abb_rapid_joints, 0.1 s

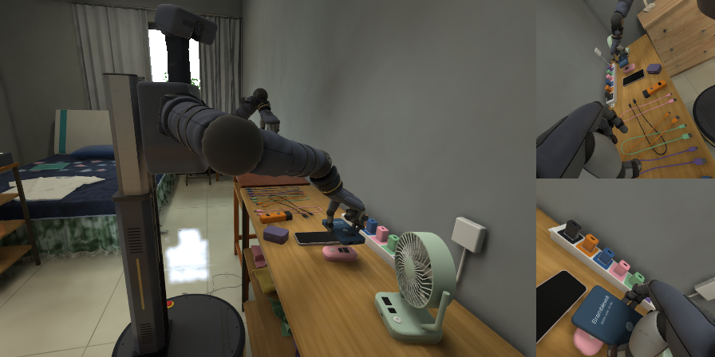R joints 80 75 -98 119 47 -52 59, 503 -322 102, 0 0 -100, 100 2 0, 62, tips 15 8 124, 24 85 125, 6 85 125, -10 43 56, -22 42 51. L joints 36 58 -5 120 102 -99 -25, 400 269 274, 0 0 -100, -29 96 0, 28, tips 15 -17 124, 15 -76 125, 7 -43 74, -10 -40 66, -21 -39 60. Torso joints 677. Base. Camera 139 -950 442, 21 94 -28, 98 -21 3
T_ROB_R: MoveAbsJ [79.9,74.8,-97.8,118.5,47.0,-52.4,58.9], vmax, fine, tool0;
T_ROB_R: g_MoveTo 61.9;
T_ROB_R: Set_thumb [15.2,8.1,124.5];
T_ROB_R: Set_index [24.2,84.9,125.2];
T_ROB_R: Set_middle [6.0,85.2,125.3];
T_ROB_R: Set_ring [-10.2,43.4,55.6];
T_ROB_R: Set_little [-22.1,42.0,50.9];
T_ROB_L: MoveAbsJ [35.5,58.2,-5.2,120.2,101.5,-99.0,-25.5], vmax, fine, tool0;
T_ROB_L: g_MoveTo 27.6;
T_ROB_L: Set_thumb [15.2,-17.1,124.1];
T_ROB_L: Set_index [14.9,-76.1,125.4];
T_ROB_L: Set_middle [6.5,-43.4,73.7];
T_ROB_L: Set_ring [-9.9,-40.5,66.2];
T_ROB_L: Set_little [-21.1,-39.1,59.7];
Set_torso [677.2];
Set_base [0.0,0.0,0.0];

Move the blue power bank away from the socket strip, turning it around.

T_ROB_R: MoveAbsJ [80.9,76.6,-98.7,117.3,53.7,-45.1,44.8], vmax, fine, tool0;
T_ROB_R: g_MoveTo 47.2;
T_ROB_R: Set_thumb [17.2,40.8,118.8];
T_ROB_R: Set_index [22.9,67.1,123.3];
T_ROB_R: Set_middle [5.5,68.5,122.1];
T_ROB_R: Set_ring [-10.3,43.7,55.4];
T_ROB_R: Set_little [-21.7,42.0,51.0];
T_ROB_L: MoveAbsJ [35.5,58.2,-5.2,120.3,101.5,-99.0,-25.5], vmax, fine, tool0;
T_ROB_L: g_MoveTo 27.8;
T_ROB_L: Set_thumb [15.0,-17.1,124.2];
T_ROB_L: Set_index [14.9,-75.8,125.3];
T_ROB_L: Set_middle [6.5,-43.4,73.8];
T_ROB_L: Set_ring [-10.0,-40.7,65.8];
T_ROB_L: Set_little [-20.8,-39.1,59.8];
